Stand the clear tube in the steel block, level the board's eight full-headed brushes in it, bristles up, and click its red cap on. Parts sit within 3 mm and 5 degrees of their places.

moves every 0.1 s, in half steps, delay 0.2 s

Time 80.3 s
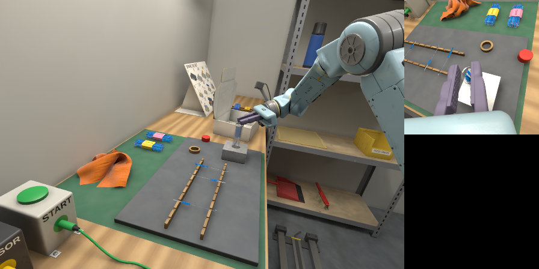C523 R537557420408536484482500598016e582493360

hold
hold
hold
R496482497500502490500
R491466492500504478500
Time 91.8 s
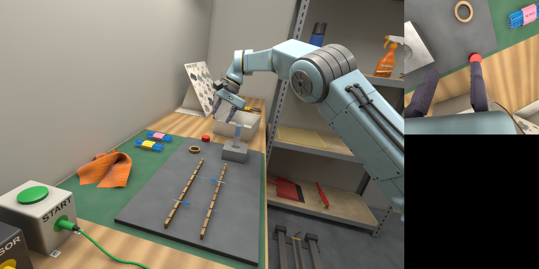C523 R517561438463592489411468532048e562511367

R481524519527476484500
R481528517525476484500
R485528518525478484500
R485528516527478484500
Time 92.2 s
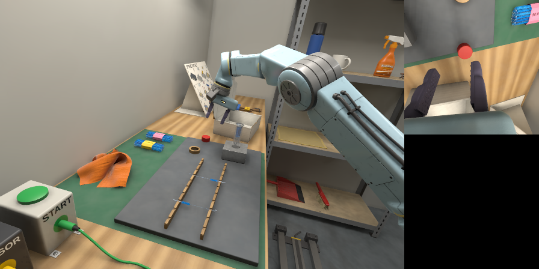C523 R513566442474597501404474512048e558514366

R488530514527478484500
R490532513525478484500e470510475
R490532509525478484500
R493536507523482486500
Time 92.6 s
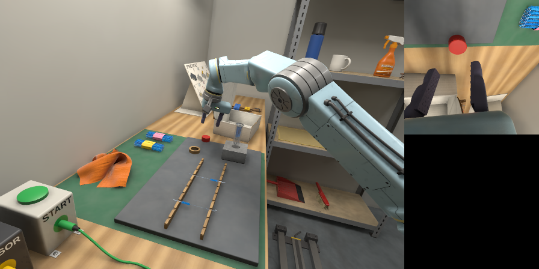C523 R509573446486597518402488488048e551518362

R495534505518486489500
R497522504509492495500
hold
R500500500500500500500
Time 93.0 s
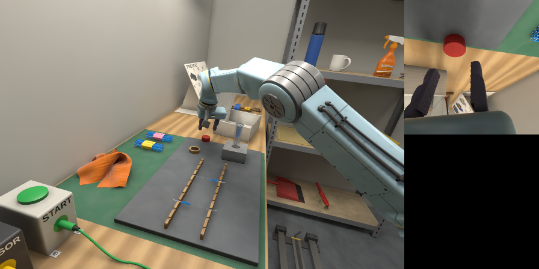C523 R508580448492595531403500474048e547519358

hold
R500500500
hold
hold
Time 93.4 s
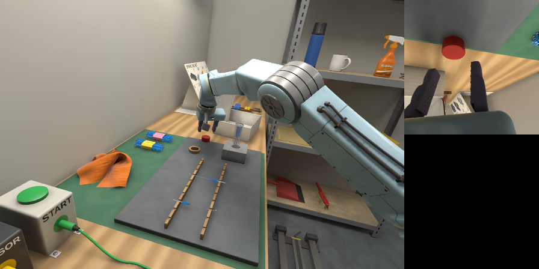C523 R508581448491595532404500474048e547519358

R502500502
hold
hold
hold
R500520498
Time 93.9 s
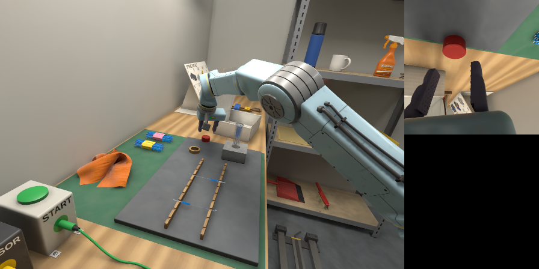C523 R508581448491595531404500474048e547519359

R503540496500500500497
R503542496
R502530498500500500492
R504518501
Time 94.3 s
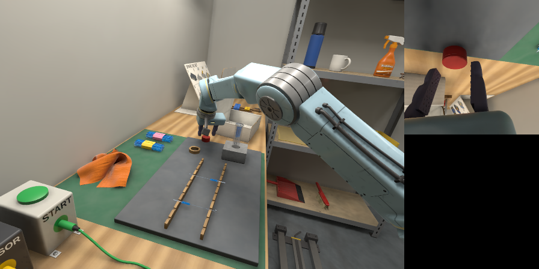C523 R509587448491595531404500474045e546520358

R506510501
R506504501
R502502500
hold
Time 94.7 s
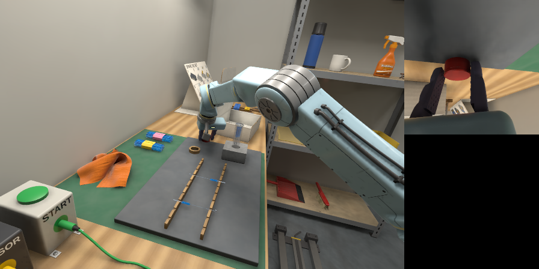C523 R510590448491595531404500474038e546521359

R500500500500500500484
hold
hold
hold
hold
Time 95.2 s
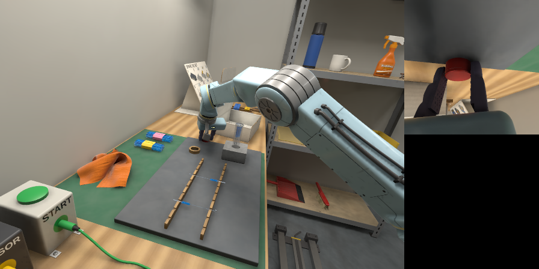C523 R510590448491595531404500474034e546521359

hold
R500490500
R502474498
R505452495
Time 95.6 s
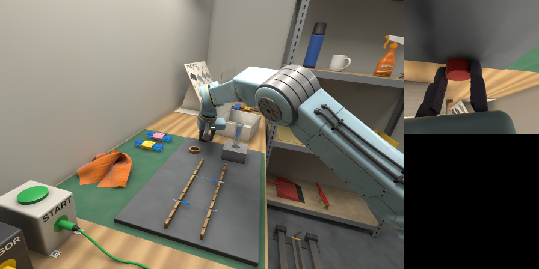C523 R510590448491595531404500474033e546521359

R508432491
R515420484
R522418475
R528422466
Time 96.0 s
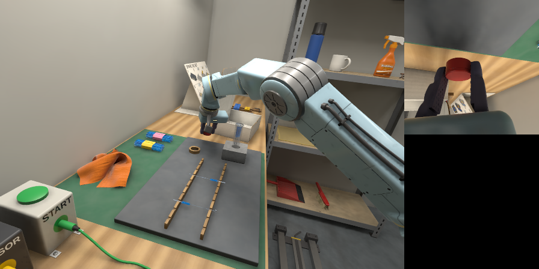C523 R511578446491595532404500474033e549513356

R535426459
R542434452
R548444445
R553456438e537440435
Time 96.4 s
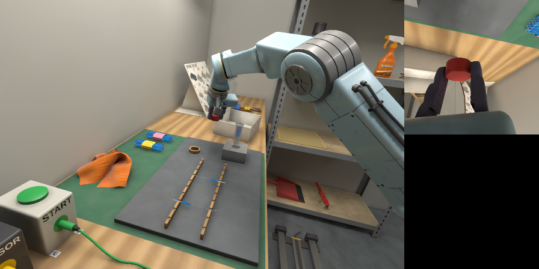C523 R518561438491594532404500473033e556500346

R555470436
R550486441
R543498450
R528504468
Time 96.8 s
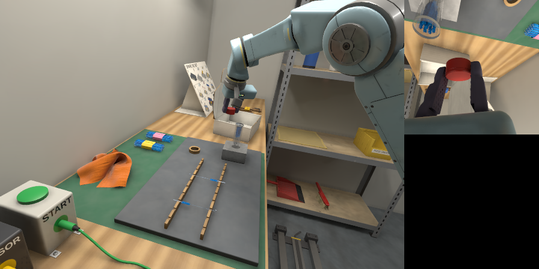C523 R529552425491594532404500473033e565487332

R512504486
hold
hold
hold
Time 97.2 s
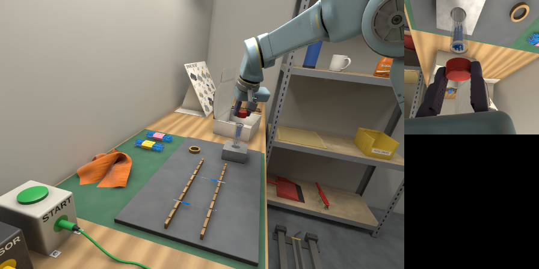C523 R534552419492594532404500474033e568484329

hold
hold
R498500500
hold
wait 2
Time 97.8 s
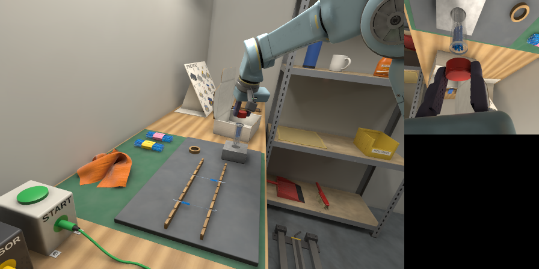C523 R534552419492594532404500473033e568485329

R500514500
R500528498
R500528498
R500520500
R500516500
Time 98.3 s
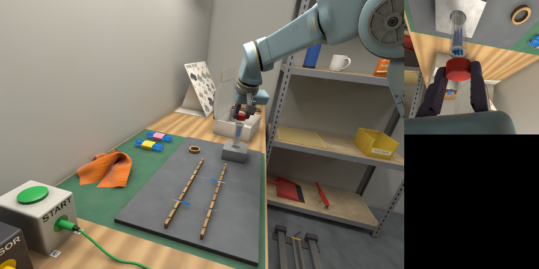C523 R534556419492594532404500473033e567485329

R500514500
R500514500
R500516500
R500518500
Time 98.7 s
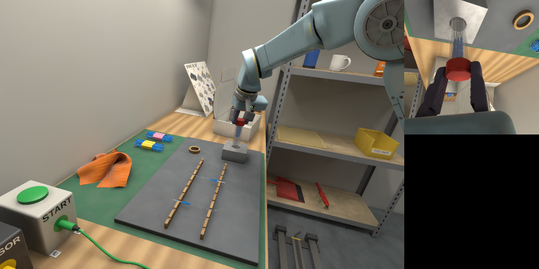C523 R534560419492594532404500473033e566486330

R500518502
R500520502
R498526502
R498528502
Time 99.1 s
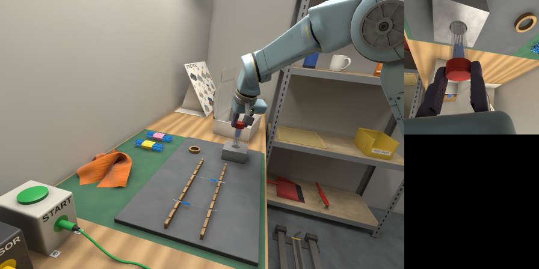C523 R534562419492594533404501473033e565486330

R498532502
hold
R498520500
R498510500
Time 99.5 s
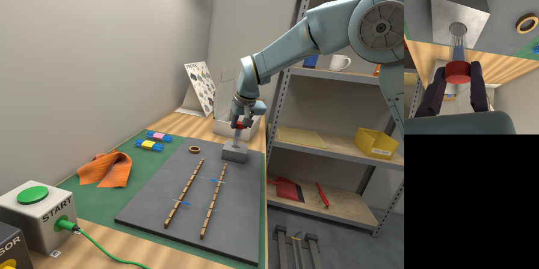C523 R534563419492594533404501473034e565487330

R498500498
R499492496
R501484496
R500484498
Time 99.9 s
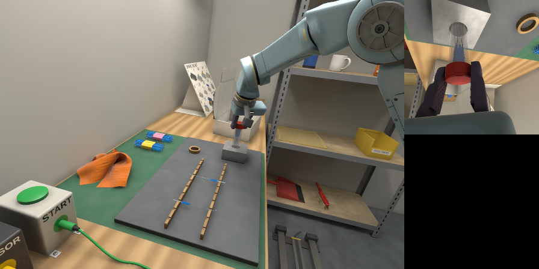C523 R534563419492594532404501473033e565487330

R498488498
hold
hold
hold
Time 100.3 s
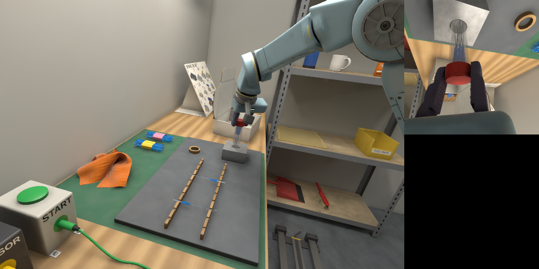C523 R534560419492594532404501473033e566486330

R500510500
R500520500500500502511
R500518500
hold
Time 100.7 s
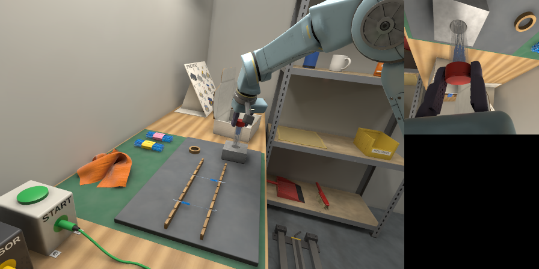C523 R534562419492594532404500473034e566486330

hold
hold
R496496499
R492490497
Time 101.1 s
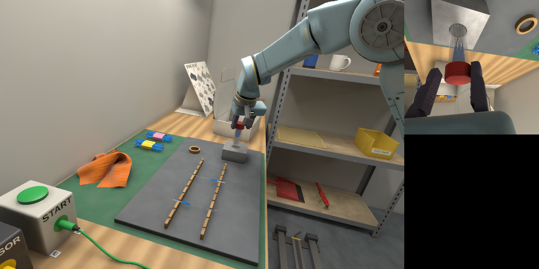C523 R534563419491594532404500473044e566486330

R494476497
R500458498
R504440490
R505428483
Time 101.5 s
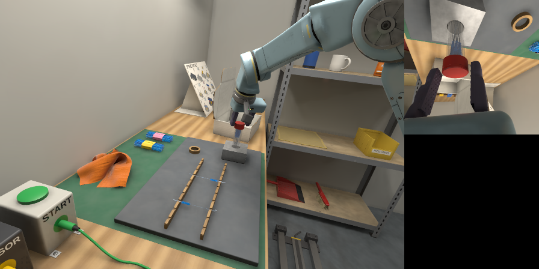C523 R533558419491594532404500473044e567485329

R505434483e518486479
R504452487
R501478492
R502492498
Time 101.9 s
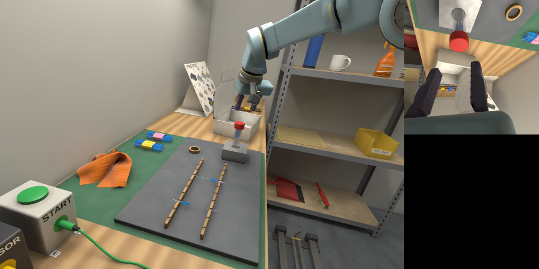C523 R534544415491594532404500473044e571482324

hold
hold
R500500500
hold
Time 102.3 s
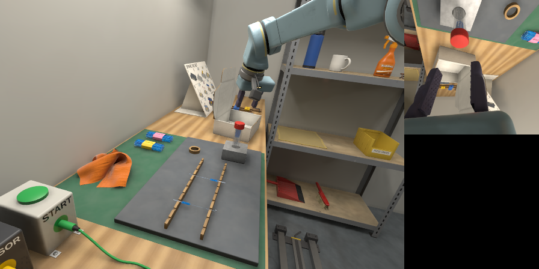C523 R534543415491594532404500473044e572482324

hold
hold
hold
hold
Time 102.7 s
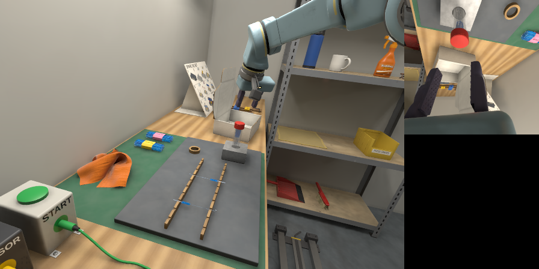C523 R534543415491594532404500473044e572482324

hold
hold
hold
hold
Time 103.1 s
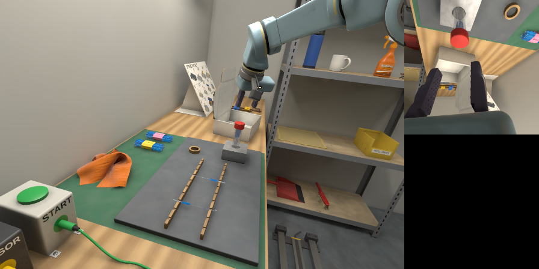C523 R534543415491594532404500473044e572482324

done
